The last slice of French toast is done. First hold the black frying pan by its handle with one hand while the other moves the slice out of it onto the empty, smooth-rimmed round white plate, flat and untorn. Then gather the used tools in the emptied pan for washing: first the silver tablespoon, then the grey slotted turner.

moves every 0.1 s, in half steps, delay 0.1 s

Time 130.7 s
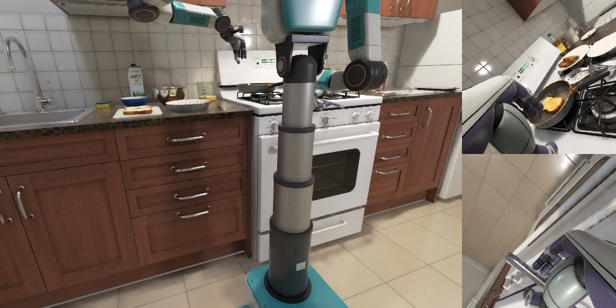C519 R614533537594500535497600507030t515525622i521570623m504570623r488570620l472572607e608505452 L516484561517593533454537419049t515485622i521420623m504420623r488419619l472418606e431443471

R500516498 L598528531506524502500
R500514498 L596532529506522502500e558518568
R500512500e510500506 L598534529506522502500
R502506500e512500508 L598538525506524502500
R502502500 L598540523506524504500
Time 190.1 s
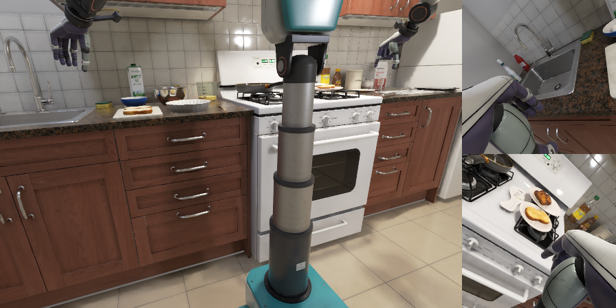C519 R671498529498600506476494597056t515496622i515598620m506536587r491532578l482532570e676385459 L384490443480597513582524448050t515485622i521420623m504420622r488419619l472418606e458414365

R539570428496476496500 L477510428498482500500
R530576436496476498500 L478510434498482500500
R522574446494478498500 L480510446500484500500
R516566456494482498500 L484508458500488500500
R508540474496488498500 L490504474
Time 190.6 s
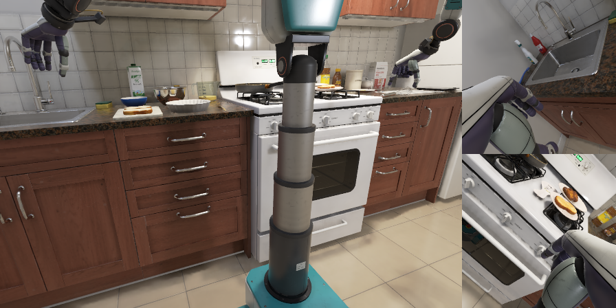C519 R680518512500600501456499590056t515496622i515598620m506536587r491532578l482532570e680393467 L378493425478597510589524462050t515485622i521420623m504420622r488419619l472418606e464415361

R502514490 L496502490
hold
hold
L500498500500498500500
hold
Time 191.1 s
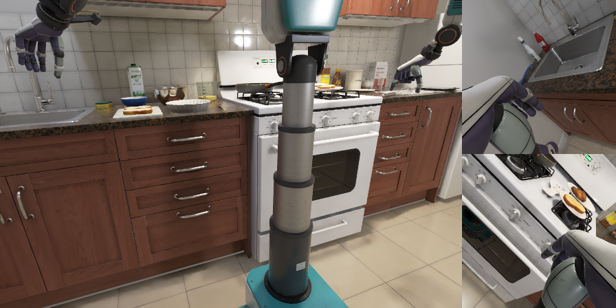C519 R681521510500600500453500588056t515496622i515598620m506536587r491532578l482532570e682397470 L377494423478597509590524464050t515485622i521420623m504420622r488419619l472418606e465415361

L500500500500500500500
hold
hold
hold
R488518498500488500500
R474538494500474498500
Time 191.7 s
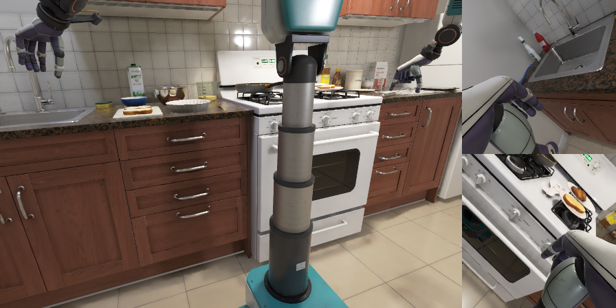C519 R681521510500600500452500588056t515496622i515598620m506536587r491532578l482532570e682397469 L377494423478597509590524464050t515485622i521420623m504420622r488419619l472418606e465416361

R466548494498466498500
R466550490498462496500 L502498498
R466552490498462496500
R464552490496464496500 L498500504
R464550492496464496500
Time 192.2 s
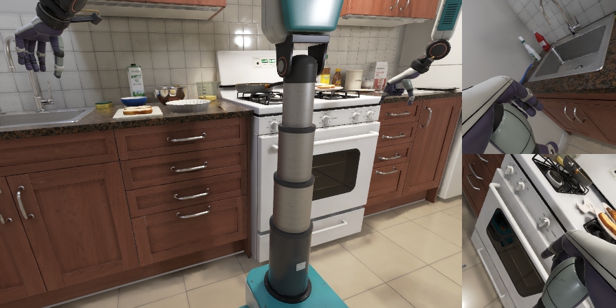C519 R672535507503600499426503567056t515496622i515598620m506536587r491532578l482532570e683407478 L378494422478597509590524464050t515485622i521420623m504420622r488419619l472418606e465415361

R466550490498462496500 L500500500
R466550492498462496500
R464552492498464496500e488546556
R462554492496464498500
R462556492496464496500
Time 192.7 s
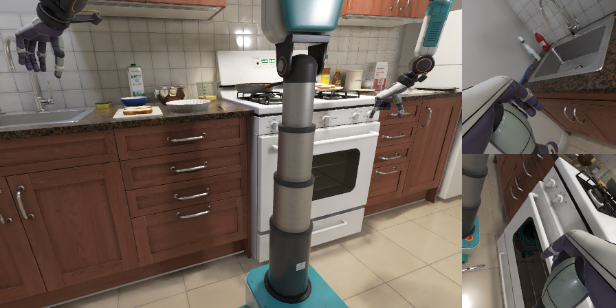C519 R662549505507600498408507538056t515496622i515598620m506536587r491532578l482532570e682419491 L377494423478597509590524464050t515485622i521420623m504420622r488419619l472418606e465416361

R460558494498464494500
R460562490500462494500
R456568490500462494500
R454574492498464492500e474570534
R450578494500464492500e468576532
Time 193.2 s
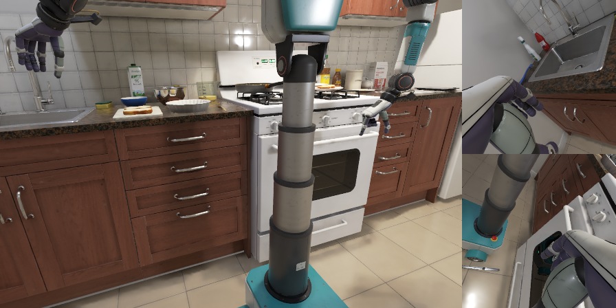C519 R651567503513599501401513503056t515496622i515598620m506536587r491532578l482532570e677434504 L377494422478597509590524464050t515485622i521420623m504420622r488419619l472418606e465416361

R448582492500464490500
R446584496500466490500
R448586496502468490500 L500500500
R454576494502470490500
R462560492502476492500
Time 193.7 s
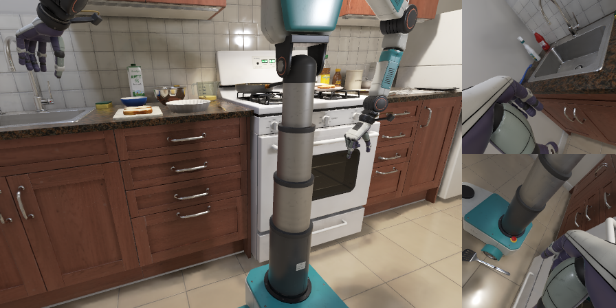C519 R637592500521598507407522469056t515496622i515598620m506536587r491532578l482532570e662461513 L378494423478597509590524464050t515485622i521420623m504420622r488419619l472418606e465416361

R478534498502486496500
R492510502
hold
R500498500
hold
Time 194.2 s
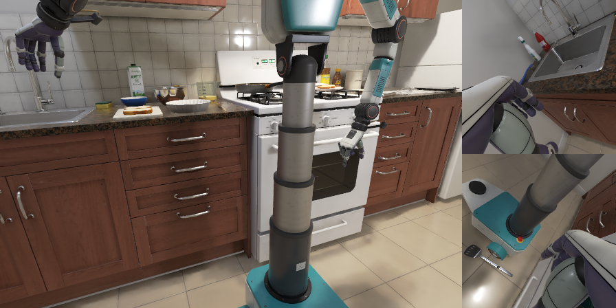C519 R634596501522597509410524464056t515496622i515598620m506536587r491532578l482532570e658465514 L378494422478597509590524464050t515485622i521420623m504420622r488419619l472418606e465416361

hold
R502500498
R502500496
hold
hold
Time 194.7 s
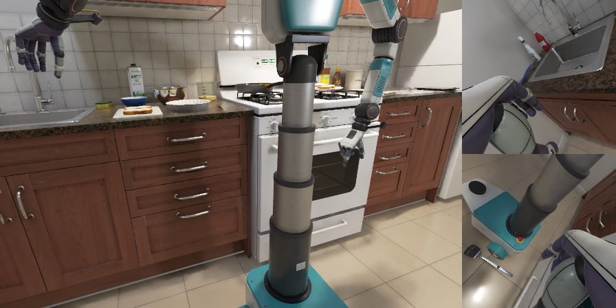C519 R634596500522597509410524464056t515496622i515598620m506536587r491532578l482532570e658465514 L378494422478597509590524464050t515485622i521420623m504420622r488419619l472418606e465416361

hold
Ri501501500m500501501
Rt500499500i503502500m499506511
Rt500497500i506504499m498522527
Rt500495500i506505499m499552534
Rt500495500i506504499m501560524
hold
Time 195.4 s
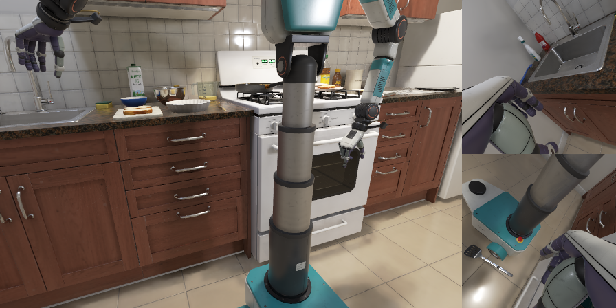C519 R634596500522597509410524464080t515492622i521602619m504571620r491532578l482532570e658465514 L378494423478597509590524464050t515485622i521420623m504420622r488419619l472418606e465416361

Rm502523500
hold
hold
L500500500
R500506500 L500506500
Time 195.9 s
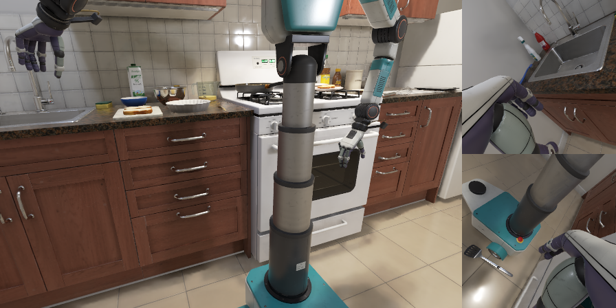C519 R634596500522597509410524464093t515490622i524603619m507605623r491532578l482532570e658465514 L378494423478597509590524464050t515485622i521420623m504420622r488419619l472418606e465416361

R500512500e498514502 L500512500e500514500
R500518498e502520502 L500518500e500520500
R500524500e504526500 L500524500e500524502
R500530500e502532500 L500530500e500528502
R500538500e502538500 L500536500e500536502
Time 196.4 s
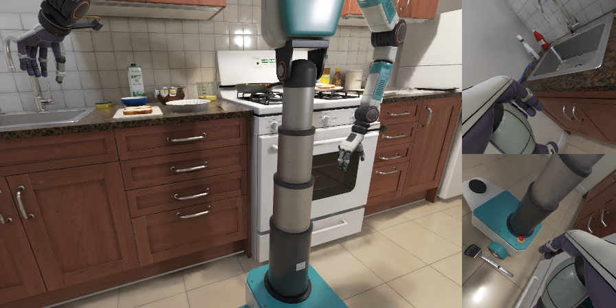C519 R634600500522597509410524464093t515490622i524603619m507605623r491532578l482532570e658469514 L377498423478597509590524464050t515485622i521420623m504420622r488419619l472418606e465420361

R500542500e502544498 L500542500e500540502
R500548500e500548496 L500548500e500546502
R502554498e496552496 L500554500e498550502
R500550498e496550498 L500550500e500548502
R500540500e500542500 L500542500e500540502
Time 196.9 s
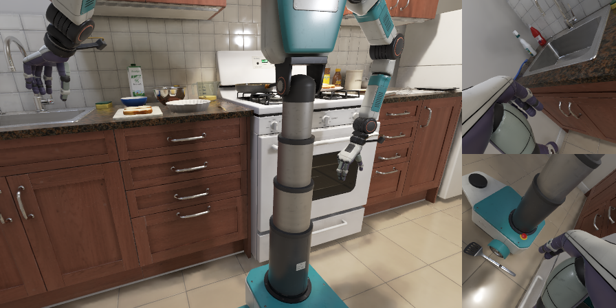C519 R634615500522597509410524464093t515490622i524603619m507605623r491532578l482532570e658484513 L377512423478597509590524464050t515485622i521420623m504420622r488419619l472418606e464434362

R500538500e502538500 L502538500e500536502
R500540498e502540500 L502538498e500538502
R500540498498500500500e502542500 L500540498e502540502
R500540500e502542500 L500542502e500540504
R502542500e502542498 L500542502e498540504
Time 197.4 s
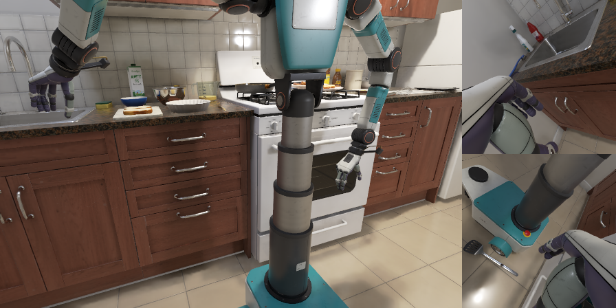C519 R634626500522597509410524464093t515490622i524603619m507605623r491532578l482532570e658495514 L377523422478597509590524464050t515485622i521420623m504420622r488419619l472418606e465445362

R502540500e502542500 L500540502e498538504
R500542500e502542500 L500542500e500540504
R498544500e500544500 L500544500e502542504
R500542500e500542500 L500542496e504540502
R500538500e500540502 L500538496e502538502
